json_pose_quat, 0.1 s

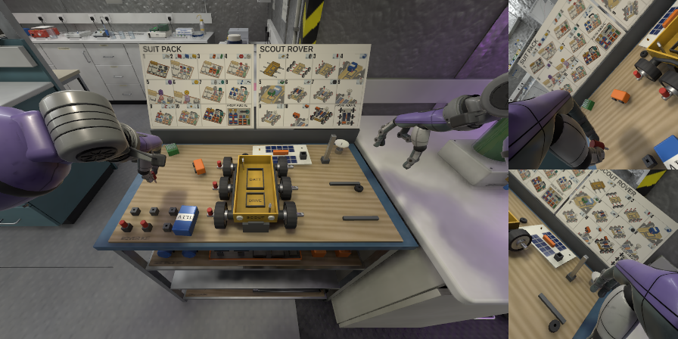R 535 -360 1020, 0 0 -100, 97 26 0, 76, tips 15 1 124, 24 92 125, 6 92 126, -10 41 66. L 471 245 1008, 1 26 -97, -100 0 -1, 2, tips 15 -33 124, 16 -56 126, 7 -45 62, -10 -43 56. Base. Head 0 45. Camera 165 0 1324, 71 0 -70, 0 -100 0
{"right": {"position": [0.535, -0.360, 1.020], "rotation": [0.001, -0.609, -0.793, 0.002], "gripper": 0.076, "thumb": [0.015, 0.001, 0.124], "index": [0.024, 0.092, 0.125], "middle": [0.006, 0.092, 0.126], "ring": [-0.010, 0.041, 0.066]}, "left": {"position": [0.471, 0.245, 1.008], "rotation": [0.098, -0.701, 0.701, 0.088], "gripper": 0.002, "thumb": [0.015, -0.033, 0.124], "index": [0.016, -0.056, 0.126], "middle": [0.007, -0.045, 0.062], "ring": [-0.010, -0.043, 0.056]}, "base": [0.000, 0.000, 0.000], "head": [0.001, 0.781]}

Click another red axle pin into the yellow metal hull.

{"right": {"rotation": [0.001, -0.609, -0.793, 0.001], "ring": [-0.010, 0.040, 0.065]}, "left": {"position": [0.478, 0.190, 1.008], "rotation": [0.101, -0.701, 0.701, 0.088], "gripper": 0.000, "thumb": [0.016, -0.043, 0.121], "index": [0.018, -0.044, 0.121]}}
